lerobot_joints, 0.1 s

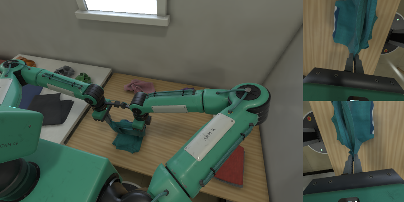R joints 105 36 -115 128 89 -66 0, 423 -108 167, 0 7 -100, 100 0 0, 4. L joints 91 35 -102 125 84 -77 1, 429 83 158, 1 -7 -100, -100 1 -1, 5. Torso joints 626. Base. Camera 59 -304 871, 60 22 -77, 28 -96 -5
{"right_j1.pos": 104.7, "right_j2.pos": 35.8, "right_j3.pos": -114.9, "right_j4.pos": 127.9, "right_j5.pos": 89.4, "right_j6.pos": -66.2, "right_j7.pos": -0.3, "right_grip.pos": 4, "left_j1.pos": 91.5, "left_j2.pos": 34.8, "left_j3.pos": -101.7, "left_j4.pos": 125.4, "left_j5.pos": 84.0, "left_j6.pos": -76.6, "left_j7.pos": 0.7, "left_grip.pos": 4, "t1.pos": 626.0, "forward.pos": 0.0, "left.pos": 0.0, "turn_left.pos": 0.0}

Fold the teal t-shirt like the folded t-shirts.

{"right_j1.pos": 105.0, "right_j2.pos": 35.8, "right_j3.pos": -114.2, "right_j4.pos": 126.1, "right_j5.pos": 90.9, "right_j6.pos": -66.8, "right_j7.pos": -2.4, "right_grip.pos": 6, "left_j1.pos": 91.9, "left_j2.pos": 34.8, "left_j3.pos": -100.9, "left_j4.pos": 123.4, "left_j5.pos": 86.0, "left_j6.pos": -77.1, "left_j7.pos": -1.6, "left_grip.pos": 6, "t1.pos": 626.1, "forward.pos": 0.0, "left.pos": 0.0, "turn_left.pos": 0.0}
